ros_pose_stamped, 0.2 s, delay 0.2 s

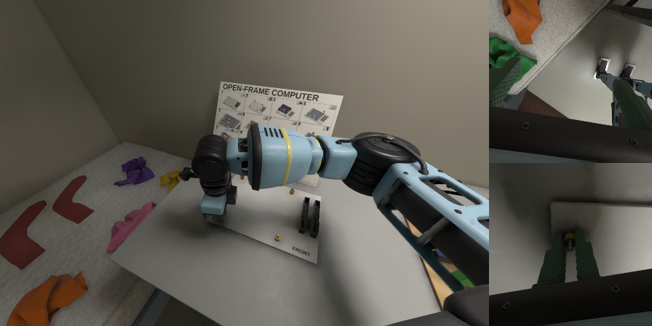R 477 6 25, -1 0 -100, 96 -29 -1, 12. L 358 460 103, -1 0 -100, 0 -100 0, 110. Base. Camera 221 -14 438, 74 -13 -66, -17 -99 0
right_pose: {position: {x: 0.4773, y: 0.0060, z: 0.0253}, orientation: {x: -0.804, y: -0.595, z: 0.003, w: 0.002}}
right_gripper: {position: 0.0124}
left_pose: {position: {x: 0.3576, y: 0.4602, z: 0.1026}, orientation: {x: 1.000, y: 0.000, z: -0.003, w: 0.002}}
left_gripper: {position: 0.1100}
base: {forward: 0.0000, left: 0.0000, turn_left: 0.000}

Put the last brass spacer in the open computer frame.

right_pose: {position: {x: 0.4773, y: 0.0060, z: 0.0233}, orientation: {x: -0.804, y: -0.595, z: 0.004, w: 0.002}}
right_gripper: {position: 0.0274}
left_pose: {position: {x: 0.3579, y: 0.4602, z: 0.1024}, orientation: {x: 1.000, y: 0.000, z: -0.004, w: 0.002}}
base: {forward: -0.0001, left: -0.0002, turn_left: 0.000}
